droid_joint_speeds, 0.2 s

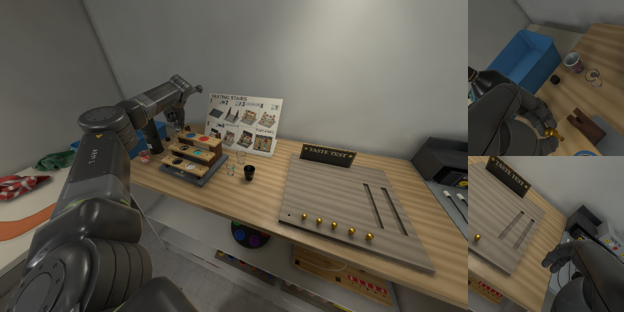R joints 124 82 -95 126 88 -72 32, 400 -300 234, 9 2 -100, 96 26 9, 72, tips 15 3 125, 24 90 126, 6 90 125, -10 40 66, -21 39 59. L joints 116 64 -112 51 63 -83 71, 486 704 177, 0 0 -100, -9 -100 0, 6, tips 15 -37 124, 23 -58 125, 6 -57 125, -10 -43 56, -22 -42 51. Torso joints 285. Base. Head 37 34. Camera 85 54 511, 63 50 -60, 60 -80 -3

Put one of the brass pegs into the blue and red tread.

[0.00, 0.00, 0.00, 0.00, 0.00, 0.00, 0.00, 0.25, 0.000, 0.000, 0.000, 0.000, 0.000, 0.000, 0.000, 0.000, 0.000, 0.000, 0.000, 0.000, 0.000, 0.000, 0.000, -0.02, 0.02, 0.00, 0.02, 0.00, 0.01, 0.02, 1.00, 0.000, 0.000, 0.000, 0.000, 0.000, 0.000, 0.000, 0.000, 0.000, 0.000, 0.000, 0.000, 0.000, 0.000, 0.000, 0.000, 0.000, 0.000, 0.00, 0.00, 0.00]
